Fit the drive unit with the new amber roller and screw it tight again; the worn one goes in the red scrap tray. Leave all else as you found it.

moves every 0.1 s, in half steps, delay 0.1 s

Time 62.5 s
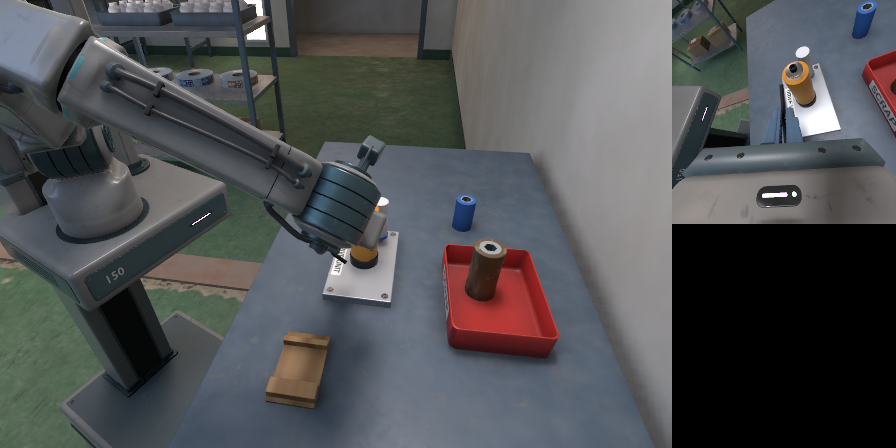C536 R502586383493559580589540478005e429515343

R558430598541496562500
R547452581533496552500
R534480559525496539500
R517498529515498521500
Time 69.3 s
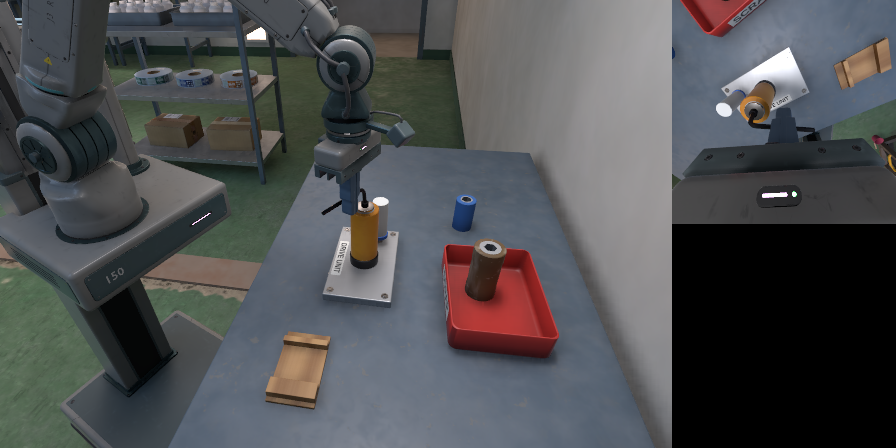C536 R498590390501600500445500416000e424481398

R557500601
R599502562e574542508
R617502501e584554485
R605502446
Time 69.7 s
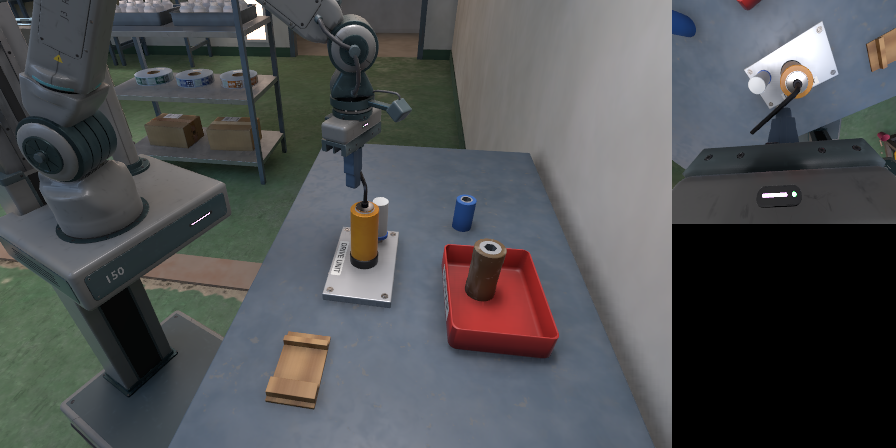C536 R507589407500600500445500416000e432485402

R556500398
R502500381
R439498399
R397498442
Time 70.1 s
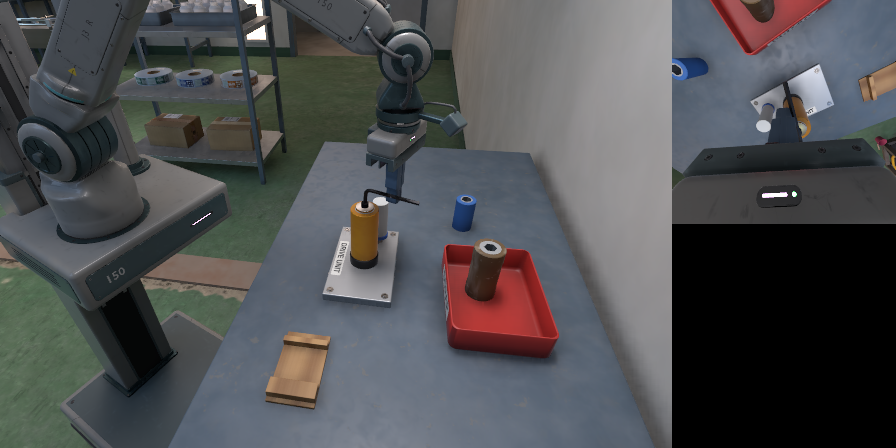C536 R520590391500600500445500416000e441492394

R383498506
R396500561
R441502604
R488500625
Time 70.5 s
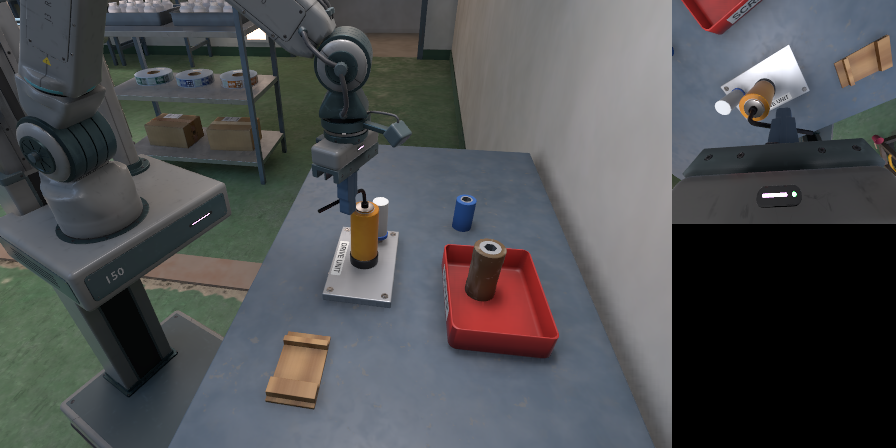C536 R499590389501600500445500416000e426482395

R543500621
R584502597
R615502551
R626500505
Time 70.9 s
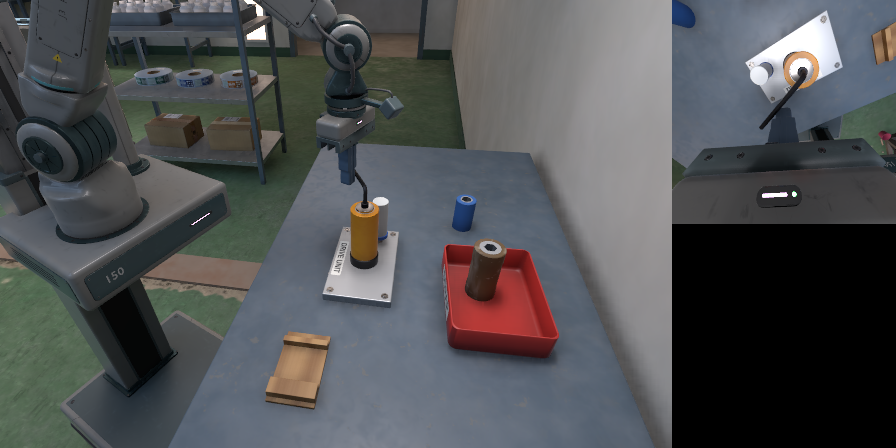C536 R507590414500600500445500416000e435487404

R610500459
R581500432
R546500424
R519498429
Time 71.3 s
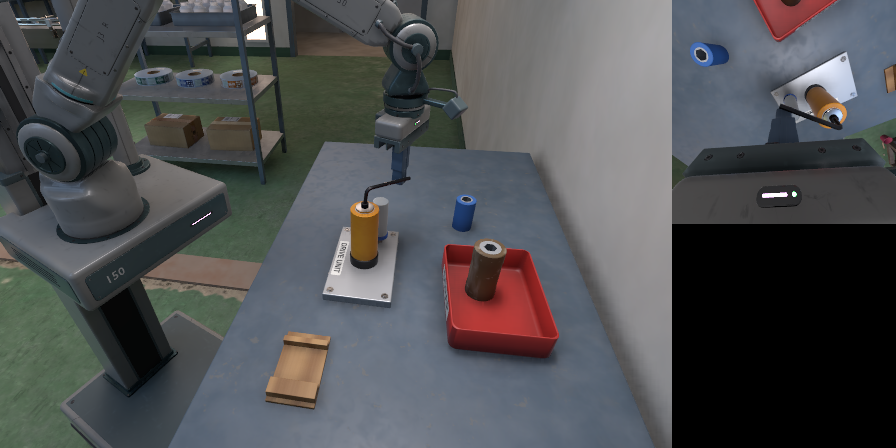C536 R527590406499600500445500416000e447496399

R501500434
R491500438
R487500445
R485500458
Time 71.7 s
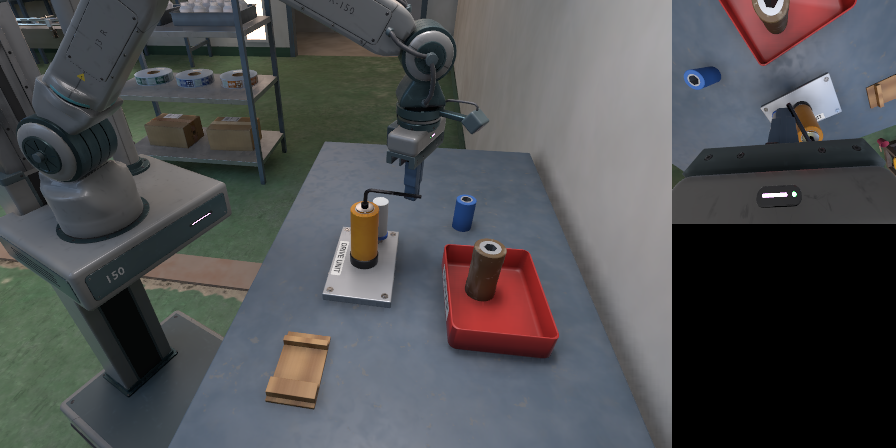C536 R528590394500600501445501416000e446496394

R488502472
R493502481
hold
hold
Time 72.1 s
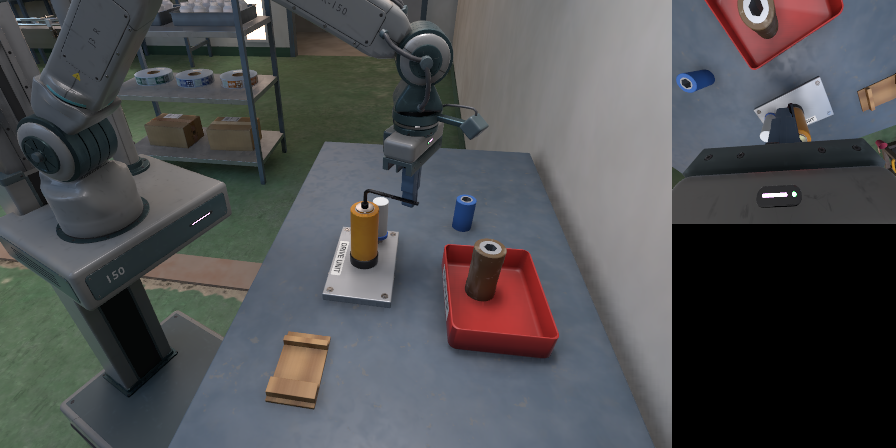C536 R527590391501600501446501416000e445496393

R494502485
R493502483
hold
hold
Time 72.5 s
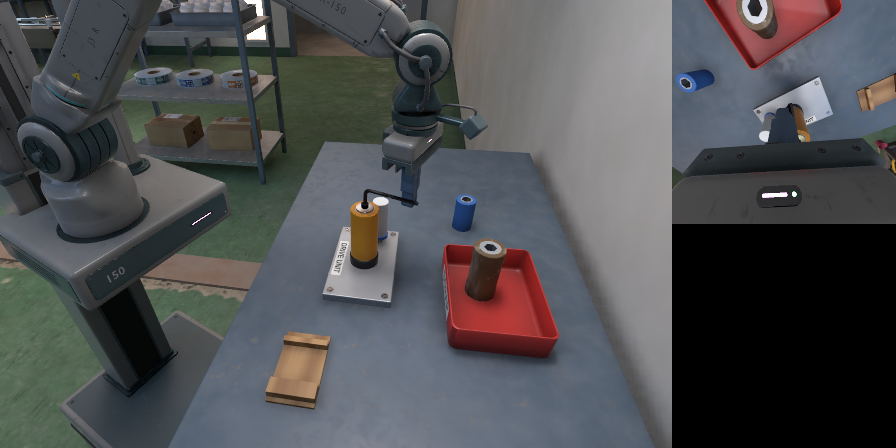C536 R527589390501600501446501416000e445495393

hold
R503490505502502496500
R509472523509502488500
R498454520527504470500
R478446506543504454500
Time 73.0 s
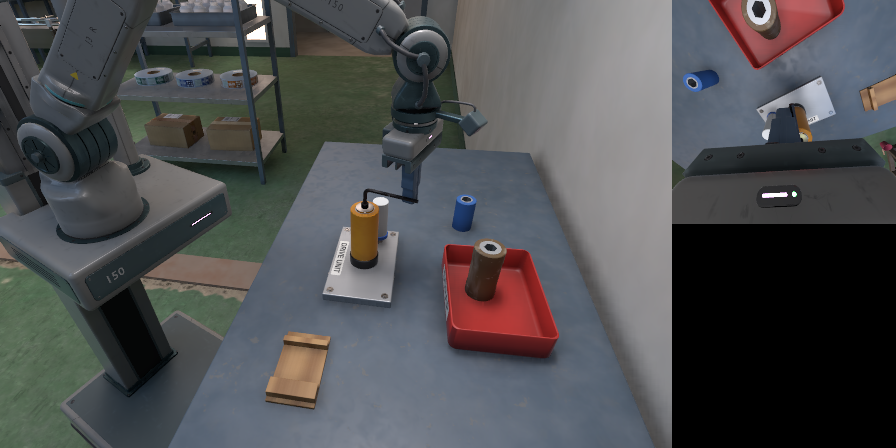C536 R527587392504600504445505417000e443494393

R463460492549504448500e394448442
R460482491547504449500e410464449
R465502492546504452524e431486438
R469510486545504455500e444508408
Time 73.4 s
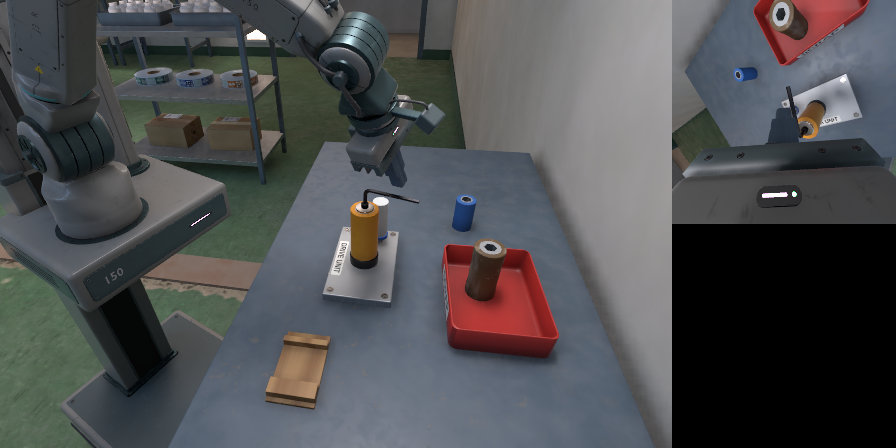C536 R522579392536587533452547426000e425485383

R473514481545504455500e450534379
R481516483541504460500
R489514485534502466500
R495506491520500479500
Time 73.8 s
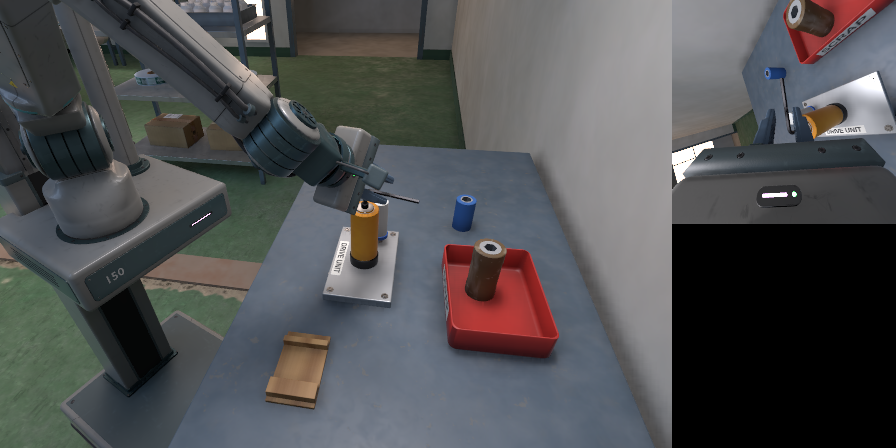C536 R517582389560559554470580448024e414490362

R498502497508500490500
hold
R500500500
hold
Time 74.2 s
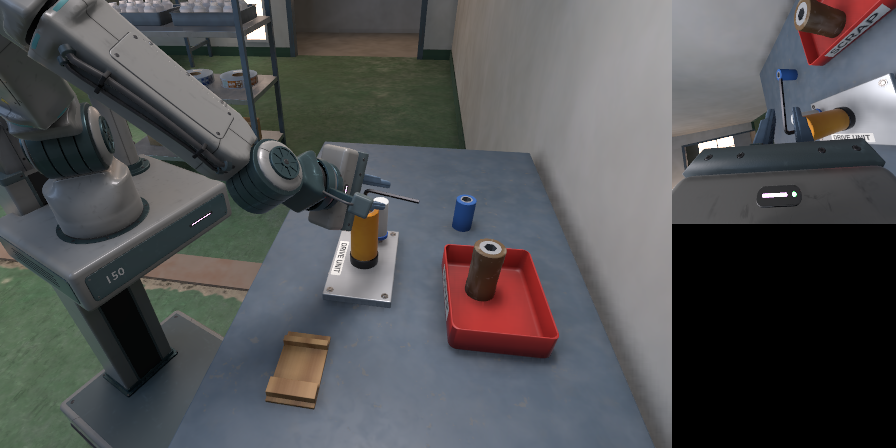C536 R516582388565548559477587455024e412495352

hold
R512506509501502497489
R524512514503504494500
R527516519
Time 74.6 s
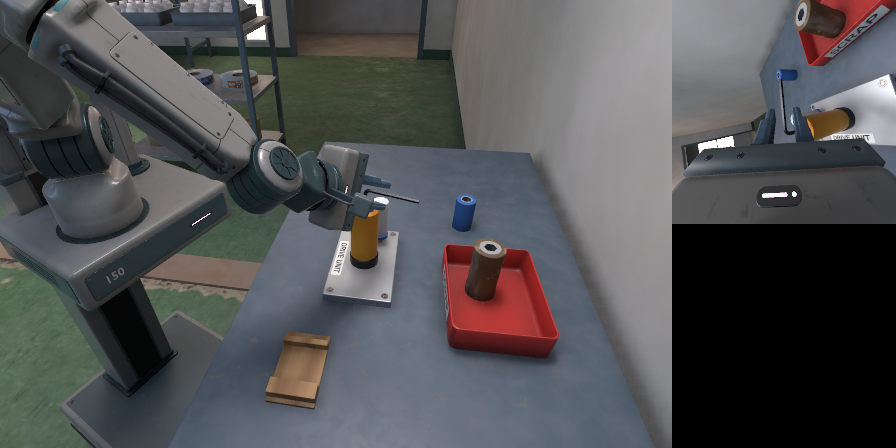C536 R517583388566547559478587455016e412496352

R521514516
R512508512
hold
hold
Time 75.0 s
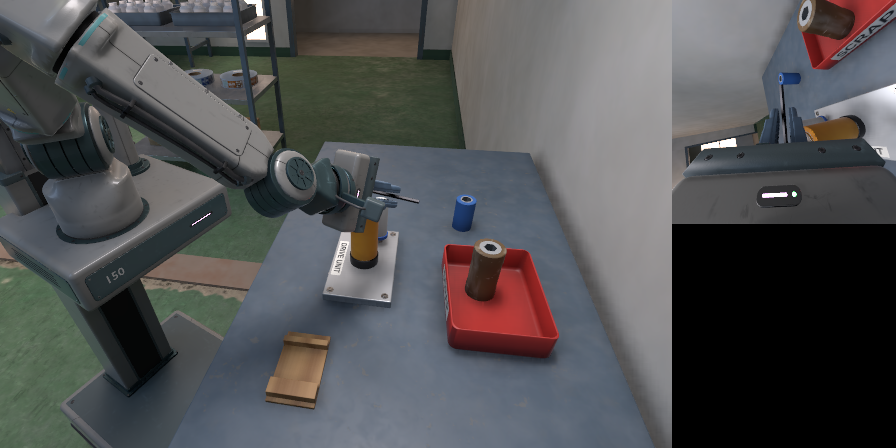C536 R521585391568545558479588457013e416500348

R500500500500500500487
hold
hold
hold
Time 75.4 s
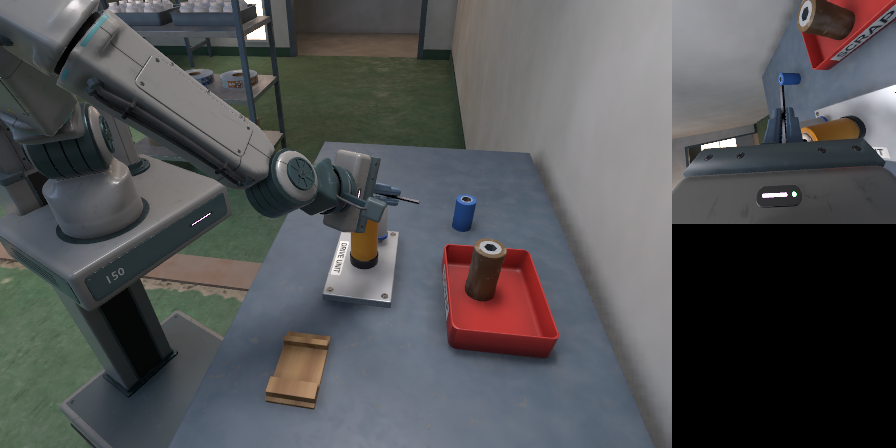C536 R521585391568545558479588457005e416500348

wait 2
R500492500
R497482495496498498500
R482470478480488489500
R465470456456476477500
R446496436434462467500
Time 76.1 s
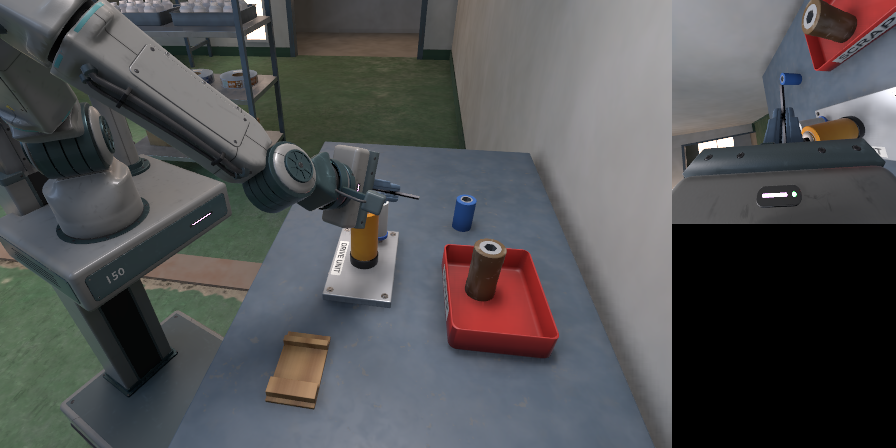C536 R520582390567546558483586452005e414497351

R435532425419452461500
R432558419416444459500
R430566420417440461500
R431570422419438464500
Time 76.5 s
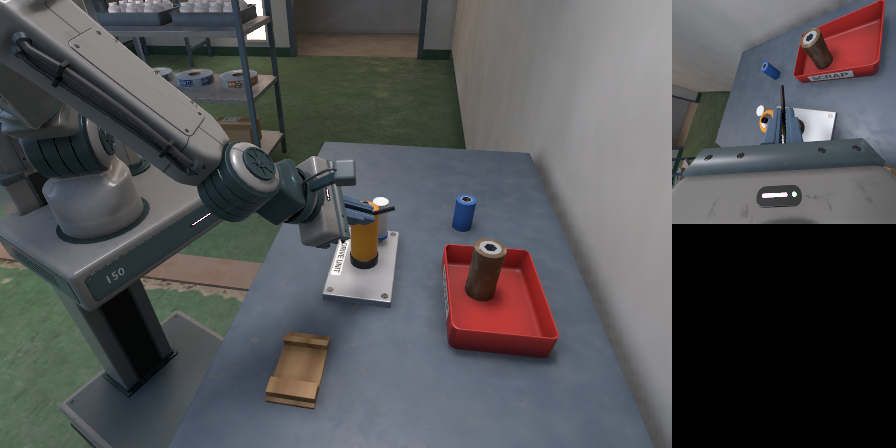C536 R508587375564557551523549416005e404494350

R430568420421436468500
R430568420422434469500
R432568419423432471500
R433568421424428473500
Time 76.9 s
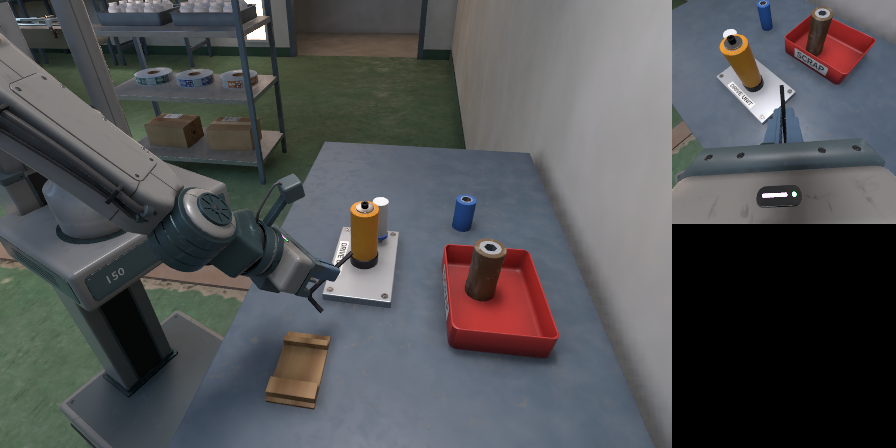C536 R494601359559569543566491425005e396499342

R435566425429428477500
R450560441446444483500
R469552463466464490500
R486534485484484496500
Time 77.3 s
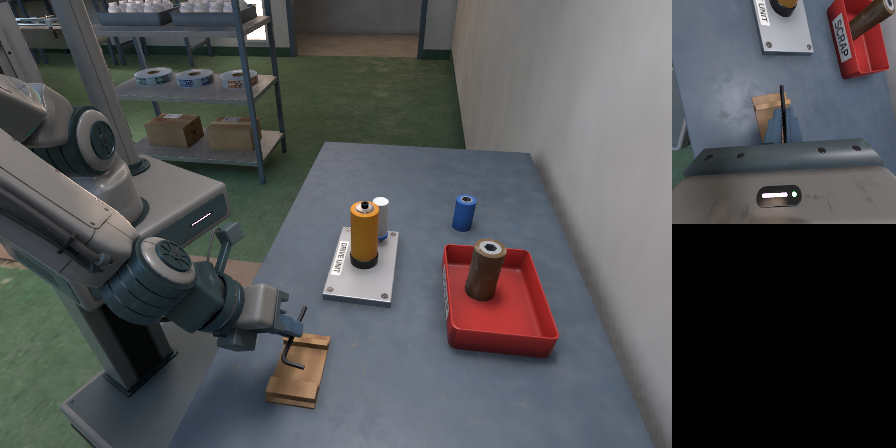C536 R481614344553577534585452476005e389506335

hold
hold
hold
R501512502503498501500
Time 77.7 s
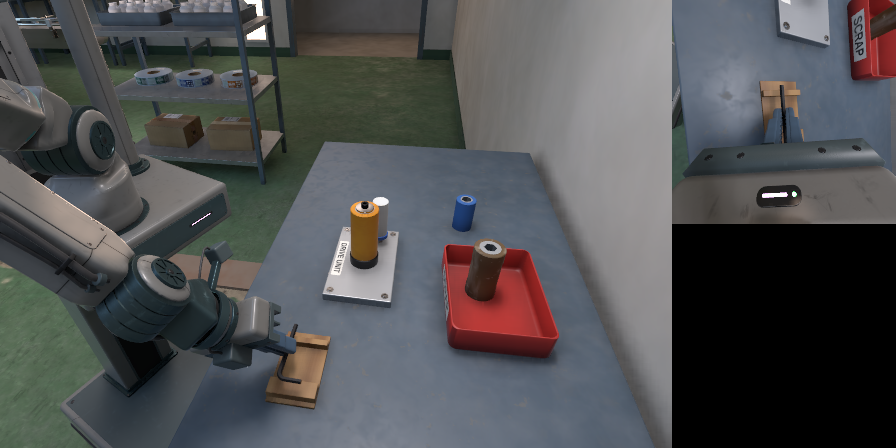C536 R480619342552579532585449486005e388508333

R501522502503496501500
R501526502
R501520502
R501512502
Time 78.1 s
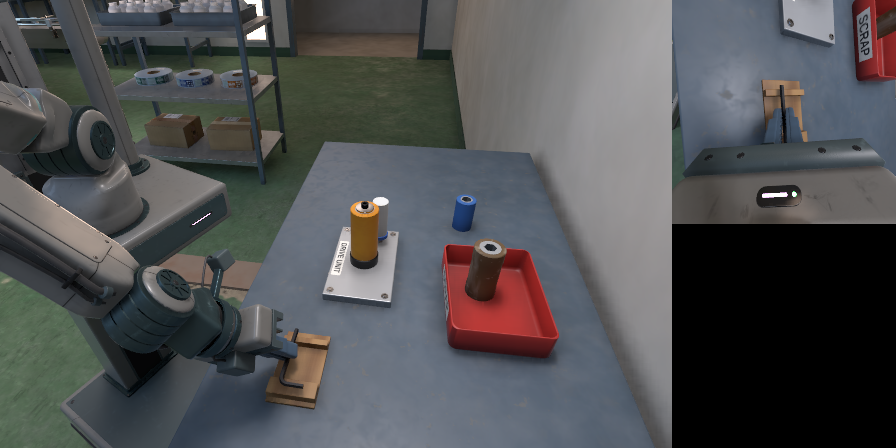C536 R480622342552579534585450486005e389512331

R500504500500500500510
R500500500500500500508
hold
hold
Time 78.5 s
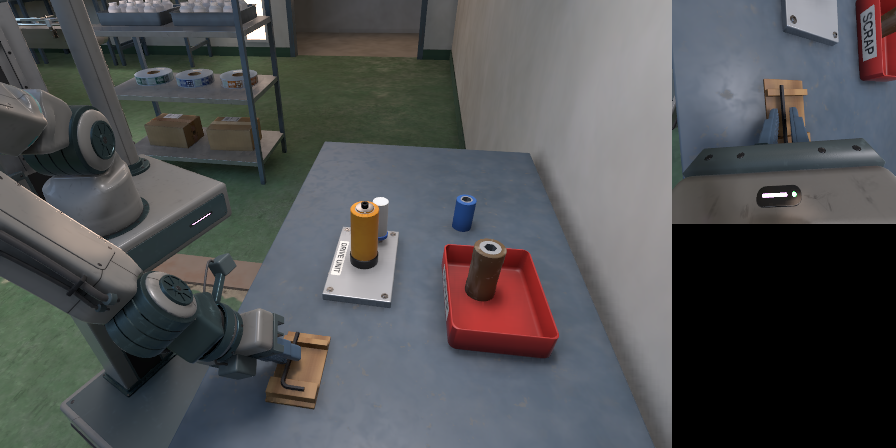C536 R480624342552579534585450487013e390513330

hold
hold
R494490497
R484476493498500501500
R467444499481504507500
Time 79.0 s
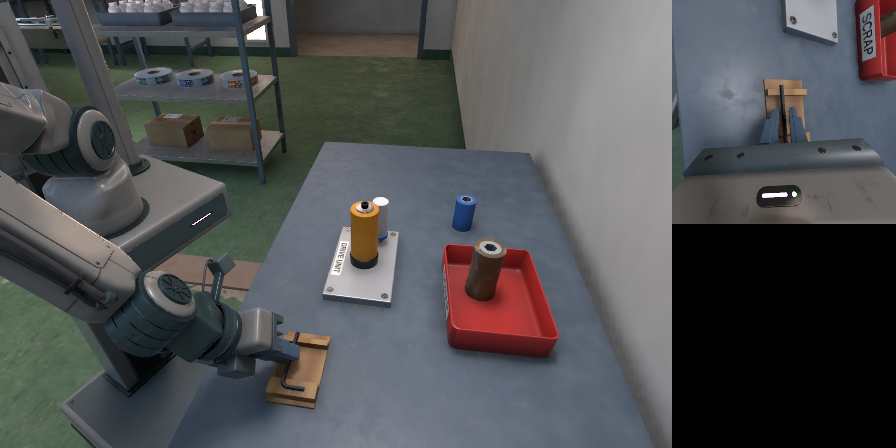C536 R479622341552579534585450487013e389512330

R453414507464508514500e491372614
R452404521450512518500e504354657
R457412525448512519500e523368681
R464428526450510518540e536394688
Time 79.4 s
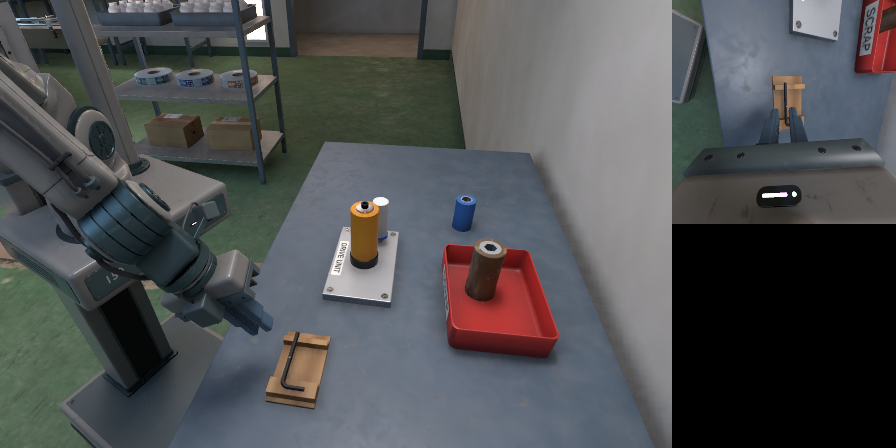C536 R470606344545589509589455494013e387491350

R474448520461508513540e534432654
R484468512471506510540e531464612
R489480504477506509540e527478586
R492480507479504508540e520484574
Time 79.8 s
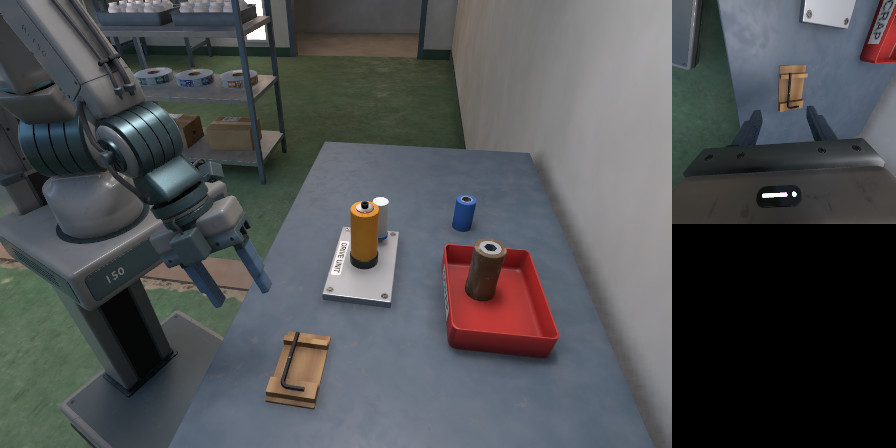C536 R465597347537591483593462499077e394475382

R495484507487504505518
hold
hold
hold
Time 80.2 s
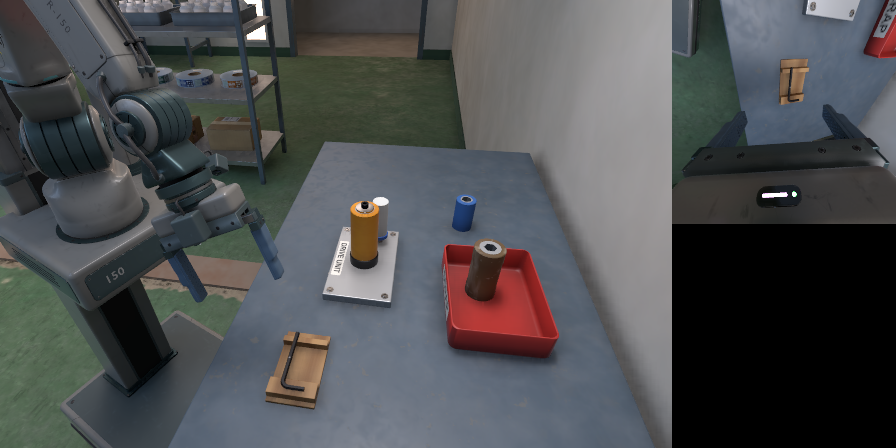C536 R465594348534591475594465500110e396473392

hold
hold
hold
hold
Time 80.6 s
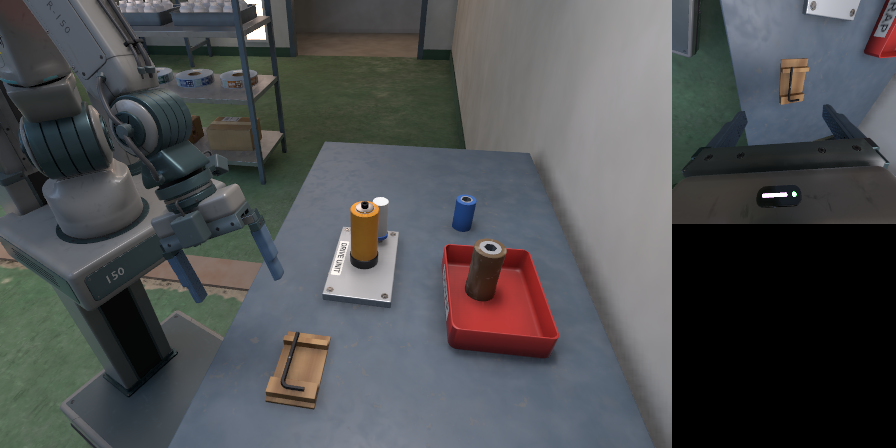C536 R464594348534591475594465500110e396473392

hold
hold
hold
hold
